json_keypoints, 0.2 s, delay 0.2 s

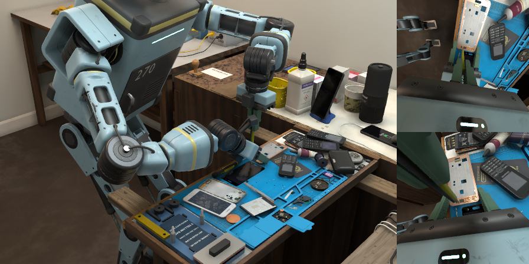R 460 26 780, 20 74 -64, 97 -26 0, 67. L 449 20 884, -2 1 -100, 96 -27 -2, 6. Base. Camera 945 -1145 1535, -45 76 -47, 86 51 0
{"right": {"points": [436.0, -62.7, 856.8, 417.9, 37.6, 780.1, 501.6, 15.1, 779.8]}, "left": {"points": [451.3, 19.1, 1003.7, 461.5, 16.3, 883.5, 436.6, 23.2, 884.0]}, "base": [0.0, 0.0, 0.000]}

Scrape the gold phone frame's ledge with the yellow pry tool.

{"right": {"points": [436.3, -61.9, 856.0, 422.6, 37.0, 779.2, 496.8, 17.2, 778.9]}, "left": {"points": [489.0, 10.2, 996.7, 499.0, 7.9, 876.7, 479.5, 13.2, 876.7]}, "base": [0.2, 0.0, 0.000]}
